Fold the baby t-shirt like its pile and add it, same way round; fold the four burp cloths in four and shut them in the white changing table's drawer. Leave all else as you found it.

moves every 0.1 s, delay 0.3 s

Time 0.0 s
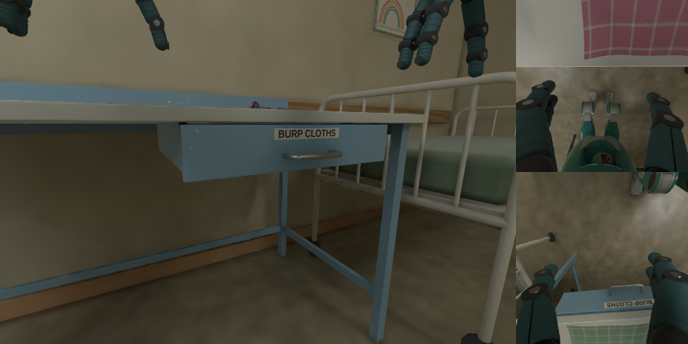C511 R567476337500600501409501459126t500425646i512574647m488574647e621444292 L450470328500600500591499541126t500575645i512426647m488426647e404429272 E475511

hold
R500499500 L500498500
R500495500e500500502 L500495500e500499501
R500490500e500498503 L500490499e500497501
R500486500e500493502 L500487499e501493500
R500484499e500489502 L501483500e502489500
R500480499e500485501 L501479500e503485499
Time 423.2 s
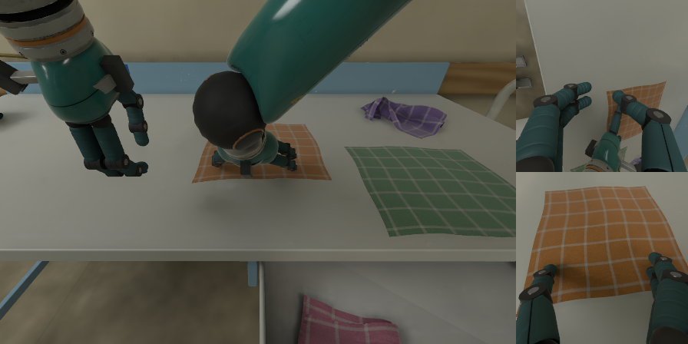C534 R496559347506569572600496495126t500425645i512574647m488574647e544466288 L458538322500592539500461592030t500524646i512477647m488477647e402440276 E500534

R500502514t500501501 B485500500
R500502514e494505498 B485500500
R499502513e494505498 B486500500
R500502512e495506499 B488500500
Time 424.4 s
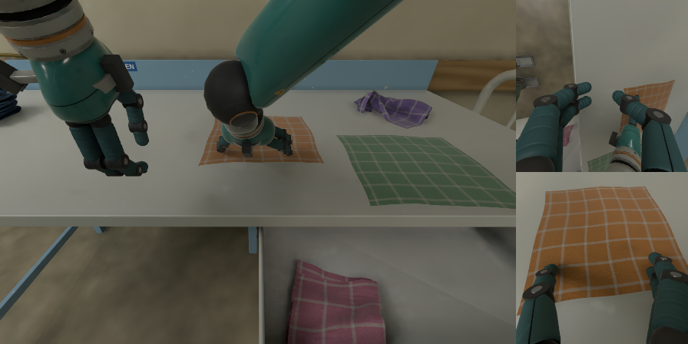C534 R496559362506569572600496495126t500425646i512574647m488574647e541472287 L458538322500592539500461592030t500524646i512477647m488477647e402440275 E500534

hold
hold
R500500493499500500500t500500501m500499500
R500500485497500500500
R500500481497500500500
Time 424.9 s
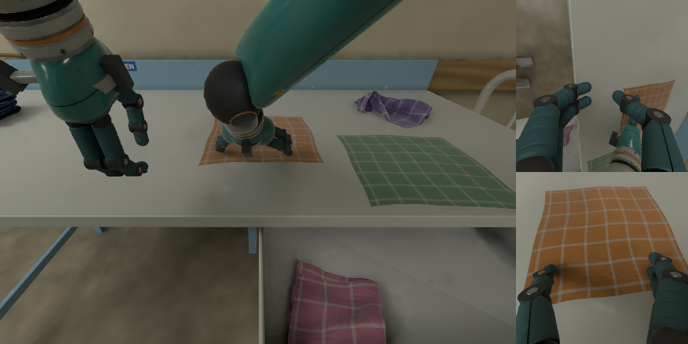C534 R496559362506569572600496495126t500425645i512574647m488574646e541472286 L458538322500592539500461592030t500524646i512477647m488477647e402440275 E500534

R500500479497500500500
R500500478497500500500t500501500
R501501478497500500500
R500501478497500500500
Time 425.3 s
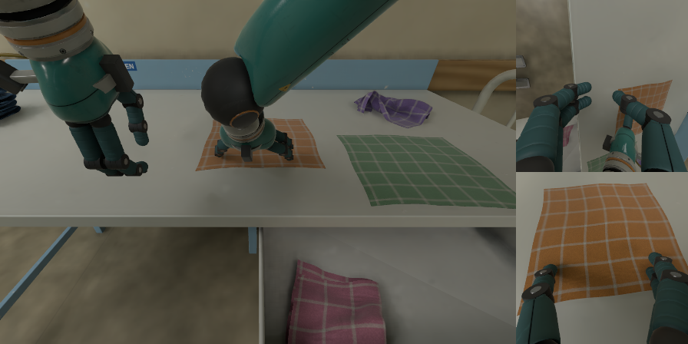C534 R496559355506572570600496496126t500425646i512574647m488573647e542469287 L458538322500592539500461592030t500524646i512477647m488477647e402440275 E500534

R500500477497500500500m500501500
R500500477497500500500
R500501478496500500500
R500501478496501500500
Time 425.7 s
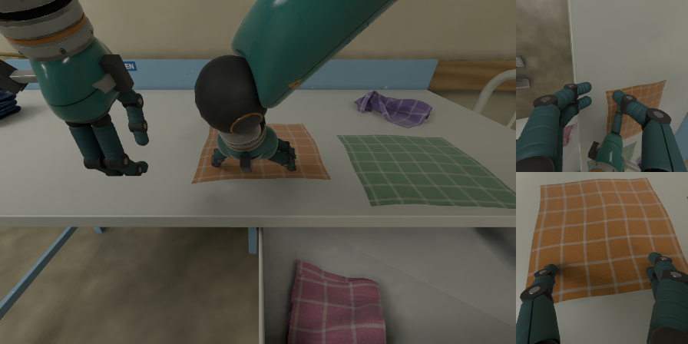C534 R496559345505575566600497496126t500425646i512574647m488574646e545465288 L458538322500592539500461592030t500524646i512477647m488477647e402440275 E500534

R500500477497501500500e499492500
R500500478497500500500e499492500
R500501479497500500500
R500500480497500500500
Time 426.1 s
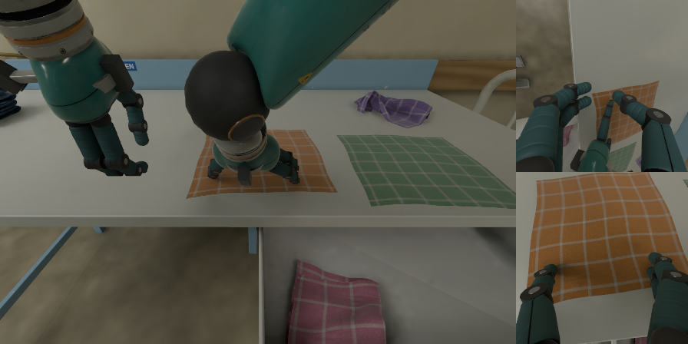C534 R496559335505578563600497496126t500425646i512574647m488575646e546462288 L458538322500592539500461592030t500524646i512477647m488477647e402440275 E500534

R500500481497500500500
R500501483497500500500
R500500485497500500500
R500500490t500499500m500499500
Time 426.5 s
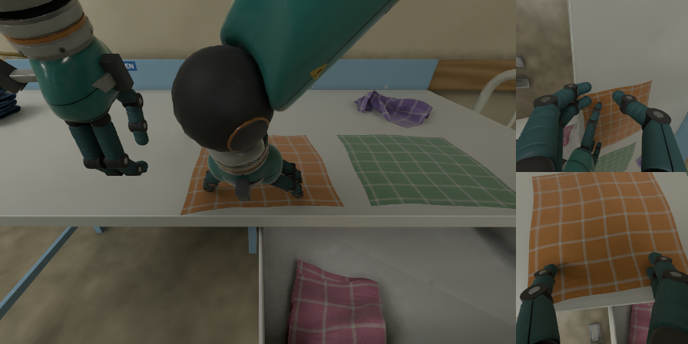C534 R496559326505580559600497496126t500425646i512574647m488575646e547459288 L458538322500592539500461592030t500524646i512477647m488477647e402440275 E500534

R500501497499500500500
hold
hold
R500500502500502500500t500501500
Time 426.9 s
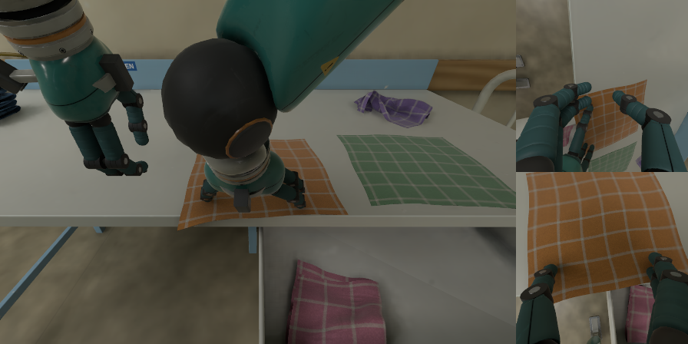C534 R496559321505582557600497496126t500425645i512574647m488574647e547458288 L458538322500592539500461592030t500524646i512477647m488477647e402440275 E500534

R500500503500504500500
R500501503500505500500
R500499503500504500500t500504500i500496500m500495500
R500492501t500503501i500497501m500497501
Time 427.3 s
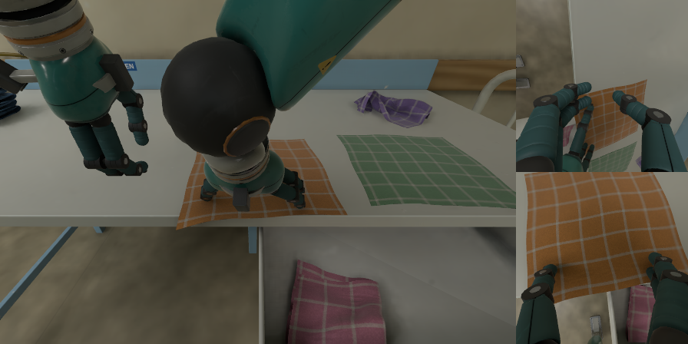C534 R496559321505582556600497494126t500425646i512574647m488574646e547458288 L458538322500592539500461592030t500524646i512477647m488477647e402440275 E500534

R500485501500501500500t500508503i500494502m500494502
R500482500t500512503i500491502m500491502
R501484500t500501499i500499499m500498499e502485498
R504490499499503503500t500499497i500500498m500499498
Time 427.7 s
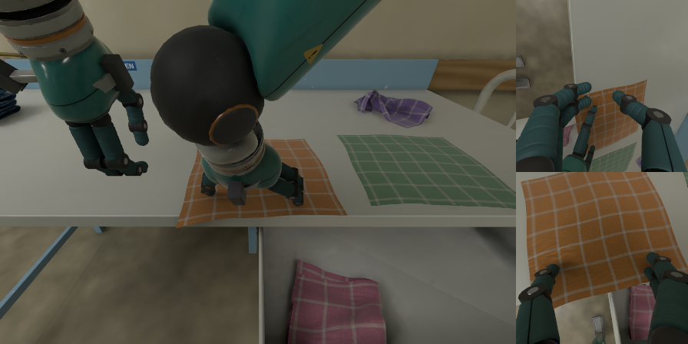C534 R496556322508582556599497490126t500428646i512571647m488571647e547458288 L458538322500592539500461592030t500524646i512477647m488477647e402440275 E500534

R507496498498506506500t500495498i500503499m500503499
R509499497498507507500t500504501i500497501m500497501
R509499497498507507500t500501500i500499500m500498500
R510499497498507507500t500505501i500496501m500495501
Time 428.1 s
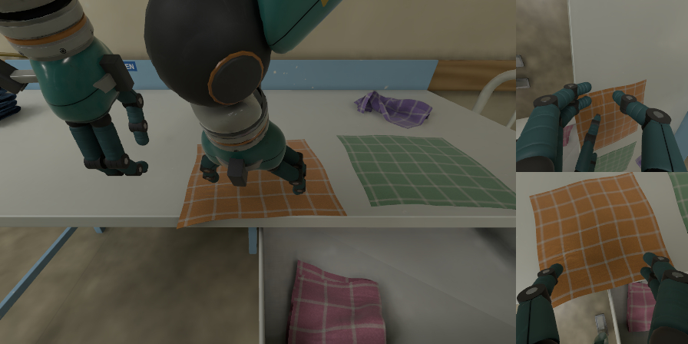C534 R497551322507583555599500486116t500433646i512567647m488566647e549453287 L458538322500592539500461592030t500524646i512477647m488477647e402440275 E500534

R511499497497507507500t500501499i500498499m500499499
R511499497497507507500t500503500i500499500m500499500
R511499497498507507500t500500499i500500499m500499499
R511499497498507507500t500499500i500501500m500501500
